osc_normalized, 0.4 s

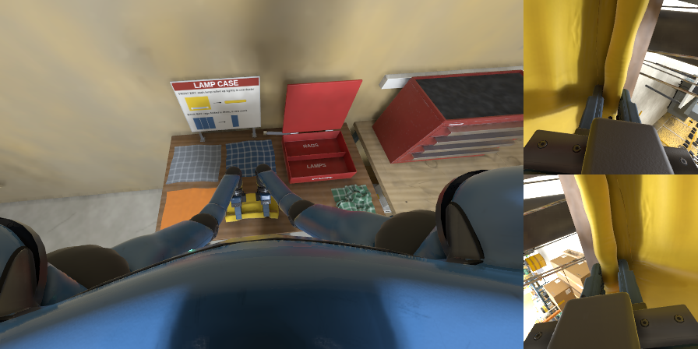R 326 -53 28, -69 0 -72, 72 0 -69, 23. L 326 87 27, -69 0 -72, -72 0 69, 23. Base. Head -6 63. Camera 93 -6 920, 45 -5 -89, -10 -99 0

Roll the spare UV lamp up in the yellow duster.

[0.000, 0.000, 0.000, 0.000, 0.000, 0.000, 0.60, 0.004, 0.001, 0.004, 0.000, 0.000, 0.000, 0.20, 0.000, 0.000, 0.000, 0.000, 0.000]
